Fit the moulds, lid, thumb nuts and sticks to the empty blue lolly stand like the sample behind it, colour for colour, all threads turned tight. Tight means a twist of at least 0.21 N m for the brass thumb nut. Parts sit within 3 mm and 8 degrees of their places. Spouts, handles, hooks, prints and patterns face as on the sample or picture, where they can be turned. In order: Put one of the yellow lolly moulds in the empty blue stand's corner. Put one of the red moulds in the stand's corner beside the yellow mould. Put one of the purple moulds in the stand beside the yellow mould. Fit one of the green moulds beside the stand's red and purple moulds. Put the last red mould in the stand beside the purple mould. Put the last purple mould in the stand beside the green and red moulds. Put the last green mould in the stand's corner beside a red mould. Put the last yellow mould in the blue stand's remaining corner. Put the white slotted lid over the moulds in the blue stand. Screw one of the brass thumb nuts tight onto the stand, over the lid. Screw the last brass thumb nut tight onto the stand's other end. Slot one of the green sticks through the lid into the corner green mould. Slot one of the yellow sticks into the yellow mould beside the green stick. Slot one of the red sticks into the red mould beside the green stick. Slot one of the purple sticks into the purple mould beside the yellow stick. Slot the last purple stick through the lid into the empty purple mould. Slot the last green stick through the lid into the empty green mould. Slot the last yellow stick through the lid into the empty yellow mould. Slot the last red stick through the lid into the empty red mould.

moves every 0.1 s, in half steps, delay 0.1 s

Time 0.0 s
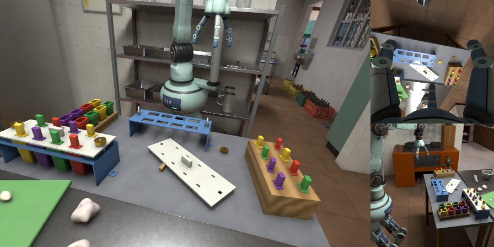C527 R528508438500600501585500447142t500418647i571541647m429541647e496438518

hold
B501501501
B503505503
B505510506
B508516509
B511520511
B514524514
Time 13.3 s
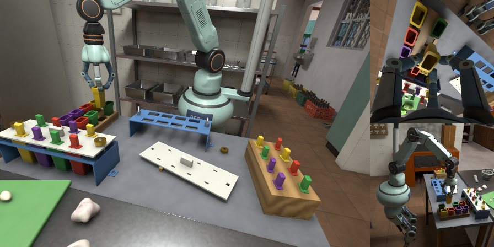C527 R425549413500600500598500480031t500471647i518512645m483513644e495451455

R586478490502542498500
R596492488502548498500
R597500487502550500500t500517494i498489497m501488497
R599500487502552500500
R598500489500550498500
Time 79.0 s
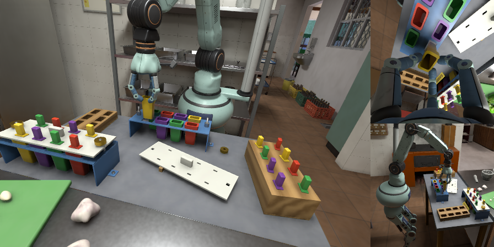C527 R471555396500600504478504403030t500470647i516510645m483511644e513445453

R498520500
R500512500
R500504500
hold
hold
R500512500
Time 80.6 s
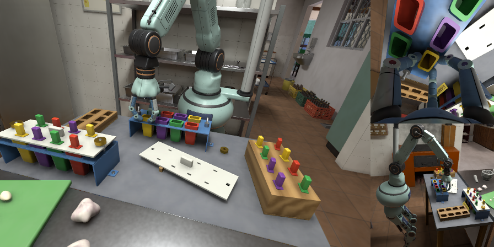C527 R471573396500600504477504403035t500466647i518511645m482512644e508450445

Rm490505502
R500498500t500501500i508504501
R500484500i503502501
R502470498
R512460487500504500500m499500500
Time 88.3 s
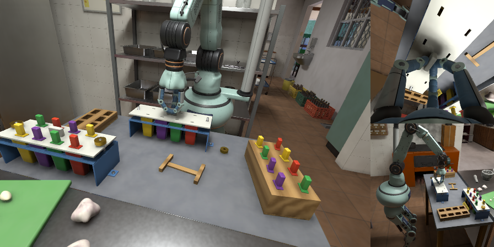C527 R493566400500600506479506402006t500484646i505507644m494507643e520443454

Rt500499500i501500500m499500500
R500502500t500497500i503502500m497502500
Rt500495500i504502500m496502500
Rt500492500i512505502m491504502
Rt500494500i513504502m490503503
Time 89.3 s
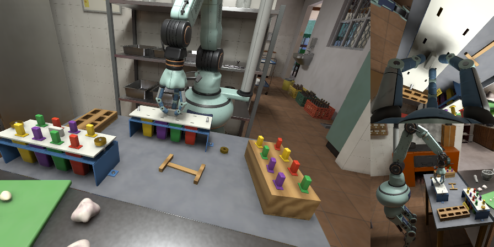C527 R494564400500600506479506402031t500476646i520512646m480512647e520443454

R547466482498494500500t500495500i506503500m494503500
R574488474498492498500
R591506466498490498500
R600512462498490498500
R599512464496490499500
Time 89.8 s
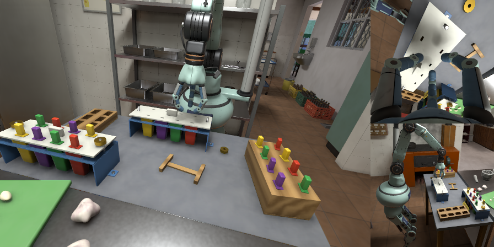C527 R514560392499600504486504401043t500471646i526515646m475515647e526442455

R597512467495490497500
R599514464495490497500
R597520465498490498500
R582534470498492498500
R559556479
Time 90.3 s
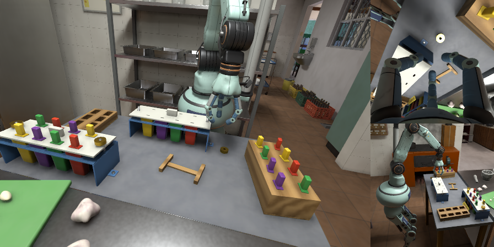C527 R539565383499600501495501400043t500471646i526515646m474515647e533445447

R532572487498498498500
R513580493498498498500
R502574500
R498556500
R498536502
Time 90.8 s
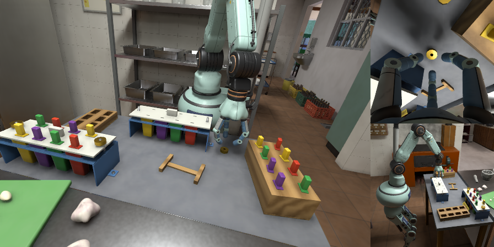C527 R543584381500600500497500400043t500471646i526515646m474515647e535453434

hold
R500502500
hold
hold
R500512500
R500524500t500504500i497498500m504497500
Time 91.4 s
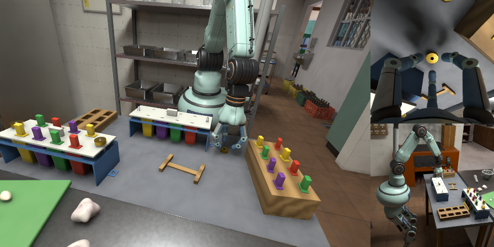C527 R543586381500600500497500400043t500471646i526515646m474515647e535454433

R500530500
R500528500t500504500i497498500m504497500
R500518500t500504500i496498500m505498500
Rt500504500m505498500
Rt500504500i496498500m505498500
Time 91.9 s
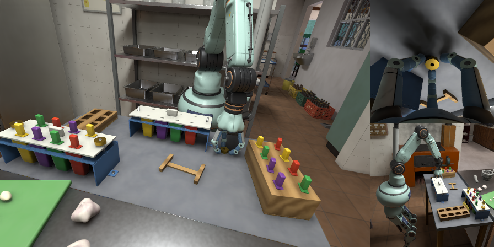C527 R543592381500600500497500400034t500476646i522513646m479512647e536457429

Rt500504500i496498500m505497500
Rt500504500i496498500m505497500
Rt500499500i496498500m500499499
Rt500504498i496497498m505496497
Rt500510495i489493494m513492493
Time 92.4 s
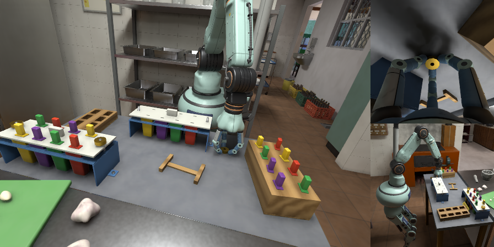C527 R543592381500600500497500400026t500478647i518511647m482510647e536457429

R500498500t500513495i487492493m516491492
R500484500
R500466500t500512495
R498440502
R498416502
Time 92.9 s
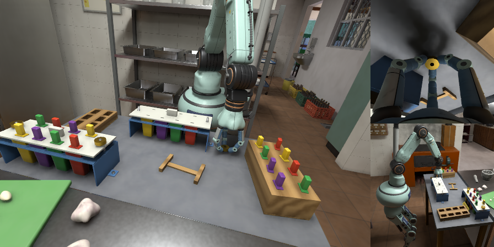C527 R543588381500600500497500400023t500480646i517510646m484510646e535455431

R497406503500496500500i487492493m515490492
R488408503502492500500t500514494i485491492m517489491
R465424510502476500500t500516492i483490490m518488489
R441446519500458500500i482489489m519487488
R422466525500446500500
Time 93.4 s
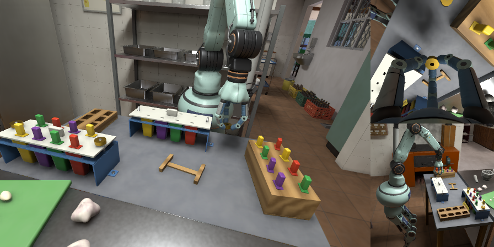C527 R540566382500600500505500400022t500480646i517510646m485510646e533445447

R414480529502440502500i483489490
R412486527500436502500
R412486527500434502500
R410486528500434502500
R410486528500436502500
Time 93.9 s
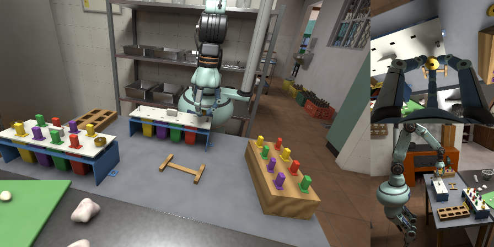C527 R517559390501600500558499418022t500480646i517510645m485509646e527441456

R408486530500434502500
R410486530500436502500
R410486528501436504500
R412486527501434504500
R412486527502434502500
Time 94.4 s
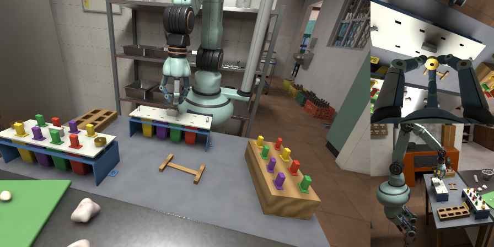C527 R491555398501600500596499471022t500480646i517510645m485509646e522440461

R410486528502434502500
R410486528500436502500
R412488529500436502500
R423498525500444502500
R441510519500456502500
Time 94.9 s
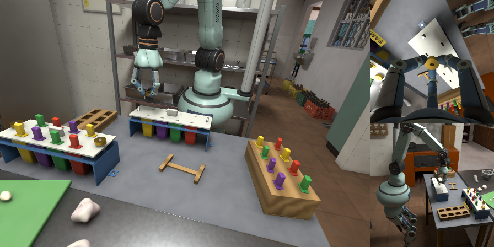C527 R467552406501600500596499529022t500480646i517510645m485509646e515442460

R465522510500474502500t500516492i483488490m518486488
R486528503500490502500t500514494i486490493m515488491
R498520500t500511495i489492494m512490493
R500508500t500512495
hold
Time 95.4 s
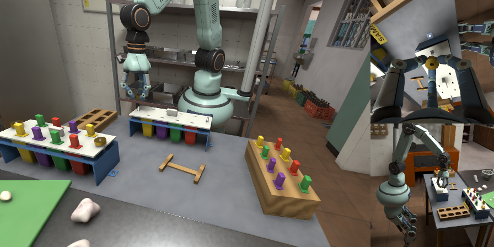C527 R461557408500600500590500544023t500480646i517510646m484509646e511443458

hold
R500512500
R500526502
R500532502
R502528500
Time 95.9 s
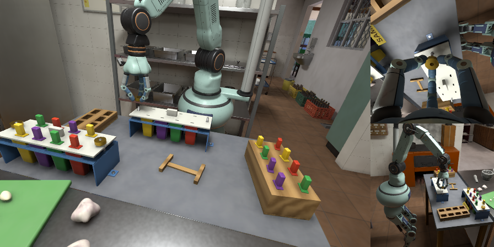C527 R461560409500600500590500544023t500480646i517510646m484509646e510444457

R502518498
R503512497500498500500
R502508500
R500506502
Rt500514494i489491494m513489492
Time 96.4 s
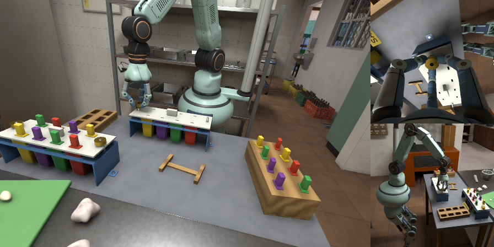C527 R461564408500600500589500545023t500479646i517510646m484509646e509445455

R500502500t500513494m512490493
Ri490492494
hold
hold
R500504500
R500508500
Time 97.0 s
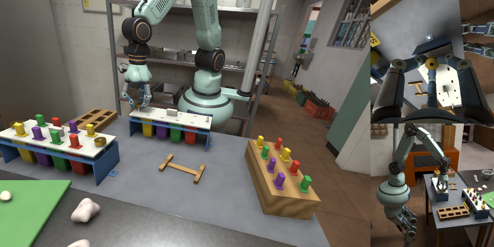C527 R461565408500600500589500545023t500479646i517510646m484509646e508446454

R500510500
R500510500500504500500
R500506500500524500500
R502502500500548500500t500514494i488491494m513489493
R502502500500576500500t500515493i486490493m514488491
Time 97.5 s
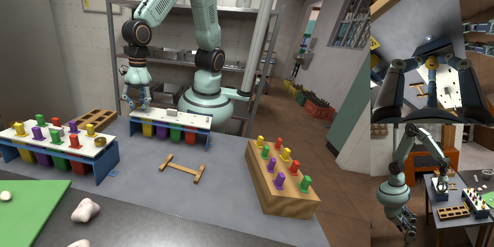C527 R461567408500600500594500534023t500479646i518509646m484509646e507446454

R500502498500598500500t500514494i488492494m512489493
R500502498500608500500t500515493i486491493m514488492
R500502498500610500500t500517492i484490491m516487490
R500502500500610500500t500518491i483490490m517486489
R498502500498612498500
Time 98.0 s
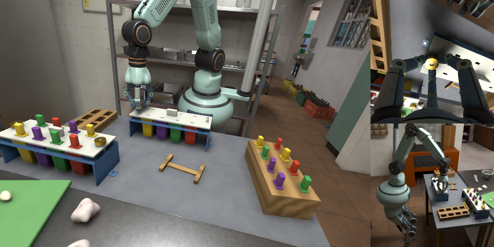C527 R461567408500600501584501445022t500479646i517509646m485509646e507446453

R498502500498610498500i484489491
R498502500500610500500
R500502500500610500500
R500502500500610500500
R498502502498610500500
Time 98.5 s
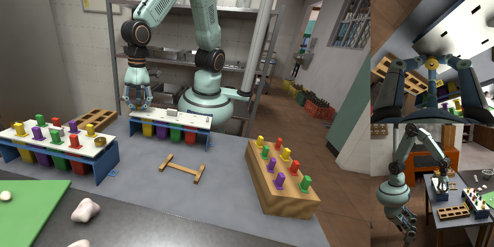C527 R460567408500600501507501400022t500480646i517509645m484509646e507447453

R500502502498612500500
R500502502498610498500
R500502502500610498500
R500502502500610500500
R500502502500610500500
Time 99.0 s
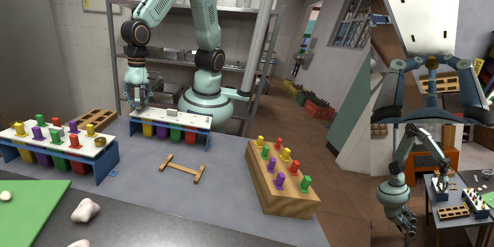C527 R460567409500600501413500451022t500480646i517509646m485509646e507447453

R502502502498608500500
R502502502498610500500
R502502502500610500500
R502502502500610500500
R502502502498610500500m516485489
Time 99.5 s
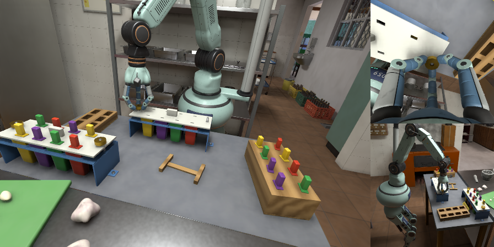C527 R461567409500600501413500549022t500480646i517509646m485509646e507446453

R502502502498610500500
R502502500500610500500
R502502500500610500500
R502502500500610500500
R502502500500606500500t500513494i487492493m512489492
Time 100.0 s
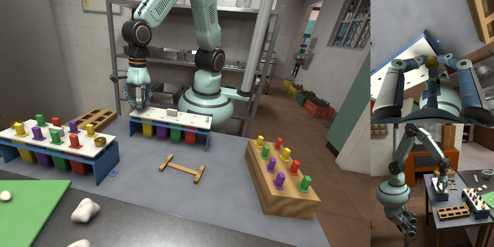C527 R461567409500600500497500600022t500480646i517509646m485509646e507446454

R502502500500586500500t500505498i495497498m504496498
R502502500500562500500t500499500i501501500m499501500
R502502500500534500500t500497500i503502500m497502500
R500502500500512500500t500496500i504503500m496502500
Rt500494500i505504500m492504500
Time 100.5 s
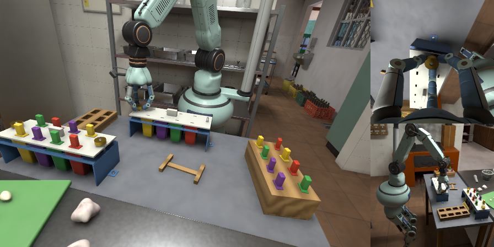C527 R461568409500600500553500585028t500476646i520510646m483510646e507446453

hold
R500500500500494500500t500498500i502502501
R500500500500466500500m498501500
R500500500500434500500t500501500
R498500500500410500500
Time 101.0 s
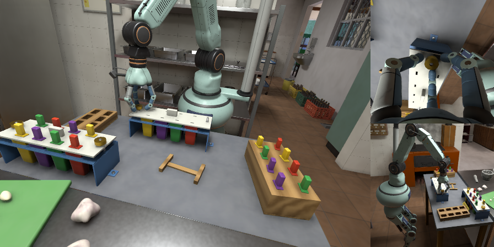C527 R461568409500600500538500592040t500472646i524514647m476514646e507446453

R498498502500396500500
R498498502500388500500
R498500500500388500500
R498500498502388500500
R498500498502390500500
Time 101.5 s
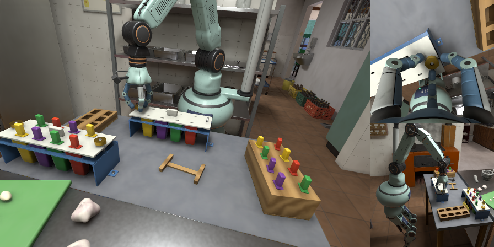C527 R461568409500600500445500583039t500472646i524514647m476514646e507446453

R498500498500386500500
R498498500500388500500
R500498500500388500500
R500500498500388500500
R500500498500388500500
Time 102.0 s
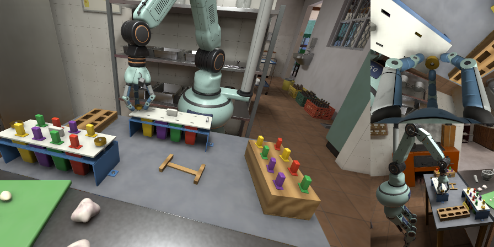C527 R461567409500600500400500494039t500472646i524514647m476514646e507446453

R500500498500386500500
R500498500500388500500
R502498500500388500500
R502500500502390500500
R500500500502388500500
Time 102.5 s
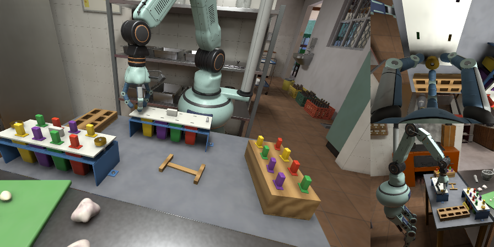C527 R461567409500600500455500411039t500472646i524514647m476514646e507446453

R500500498500390500500
R500498500500386500500
R502500500500386500500
R500500500500388500500
R500500500500388500500
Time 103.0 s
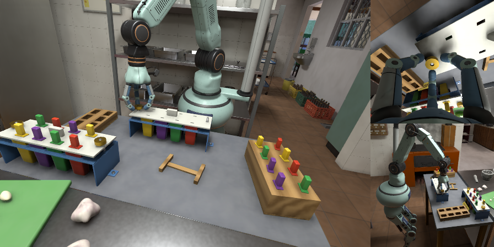C527 R461567408501600500554500416039t500472646i524514647m476514646e507446453

R500498500500388500500
R500498502500388500500
R500500500500390500500t500505500i495497500m504498500
R500502500500400500500
R500500500500418500500t500505500i495497500m504498500
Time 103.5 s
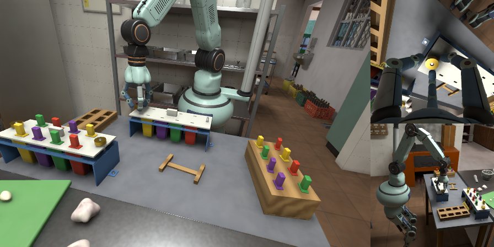C527 R461567408501600500600499503035t500475646i522513647m478513646e507446453

R500500500500454500500t500505500i495497500m504497500
R500500500500488500500t500504500m504497500
R500500500500530500500t500501500i499499499m501499500
R500500500500566500500t500504498i493496497m505497498
R500500500500592500500t500508496i488494494m510494495
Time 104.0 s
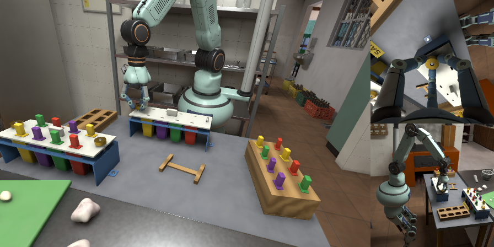C527 R461567408501600500597499523026t500479647i518510647m482511647e507446454

R500500500500604500500t500511495i486493493m512492493
R500500500500610500500
R500500500500612500500t500511495i485492492m513492493
R500500500500610500500t500512494i483491491m514492492
R500500500500614500500t500513494i482491490m515491492
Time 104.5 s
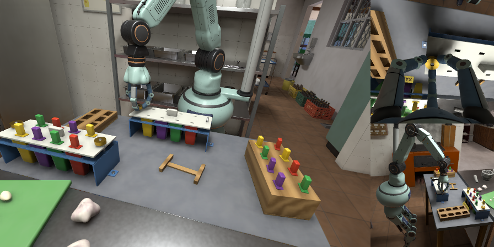C527 R461567408501600500575500434023t500480646i517509646m483510646e507446453

R502498500500612500500
R502498500500610500500
R500500500500612500500
R500498500500612500500
R500498500500614500500
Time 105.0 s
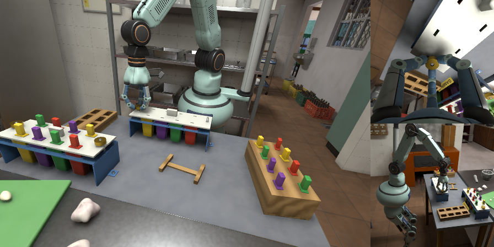C527 R461567408500600500481500402023t500480646i517509646m483509646e507446453

R500498500500612500500
R502498500500614500500
R502500500500612500500
R500498500500612500500
R500498500500614500500
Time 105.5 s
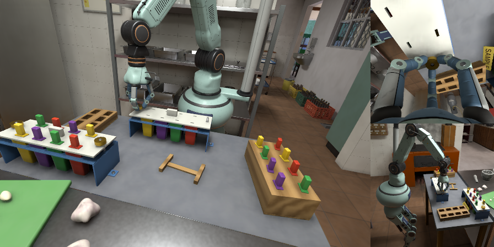C527 R461567408501600501406501467023t500481646i517510646m482510646e507446453

R500500500500612500500
R500498500500610500500
R500498500500610500500
R500500500500614500500
R500498500500614500500i484490491m515492492
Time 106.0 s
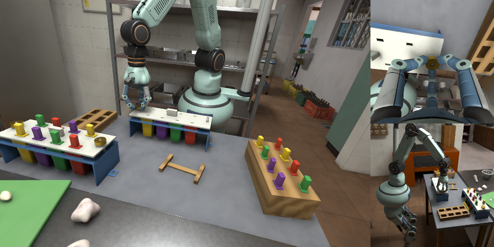C527 R461567408501600501423500564023t500481646i517510646m483510646e507447453

R500498500500612500500
R500498500500612500500
R500498500500610500500t500510496i487493494m512494495
R500500500500598500500t500503498i495498498m504498498
R500500500500580500500t500499500i501501500m499500500
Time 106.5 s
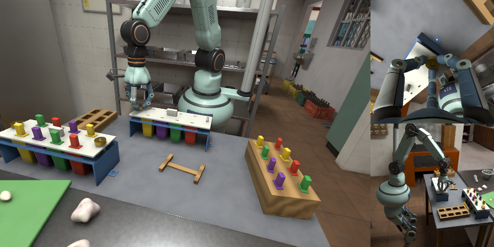C527 R461567408501600500518500598023t500480646i517509646m483510646e507446453

R500500500500548500500t500497500i502502500m497501500
R500500500500518500500t500495500i504502500m496502500
Rt500494500i506504500m494503500
Ri505503500m496502500
R500500500500494500500i503502500
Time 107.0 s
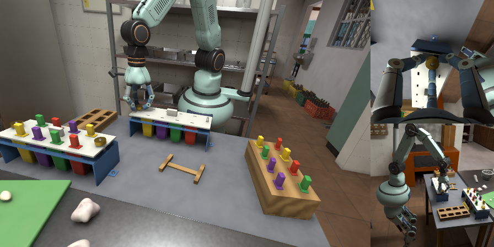C527 R461567408501600500554500584033t500475646i521512647m478512646e507446453

R500500500500466500500
R500500500500434500500
R500500500500410500500
R500500500500396500500m500500501
R500500500500390500500
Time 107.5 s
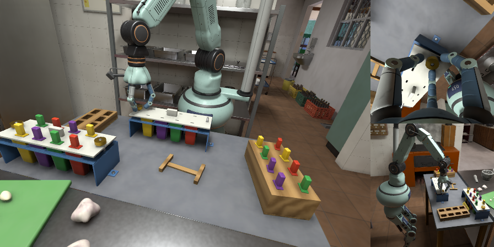C527 R461567408501600500514500599039t500473646i524514647m476513646e507446453

R500500500500388500500
R500500500500386500500
R500500500498388500500
R500500500498388500500
R500500502500388500500
